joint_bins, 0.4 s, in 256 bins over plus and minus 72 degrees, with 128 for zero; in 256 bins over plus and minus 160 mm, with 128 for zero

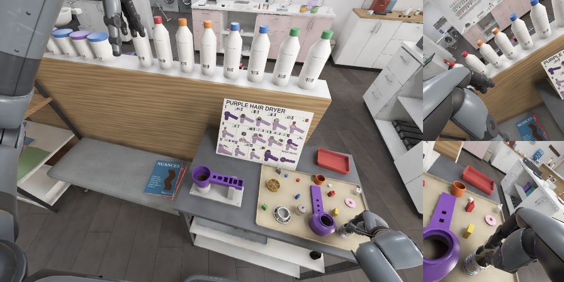R joints -33 38 -2 106 1 -40 59, 375 -497 927, 8 -1 -100, 81 -58 7, 0, tips 16 38 124, 24 53 125, 6 44 69, -13 40 61. L joints 59 59 -12 113 64 -112 44, 561 251 1471, 0 0 -100, -100 0 0, 96, tips 17 13 122, 29 -106 123, 6 -107 125, -18 -107 121. Torso joints 872. Base. Camera 128 8 1624, 66 7 -75, 10 -99 0

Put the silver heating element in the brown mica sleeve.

127 129 129 130 129 127 128 2 128 128 128 128 128 128 128 128 125 128 129 125 128 128 128 128 128 128 128 255 128 128 128 128 128 128 128 128 128 128 128 128 128 128 128 128
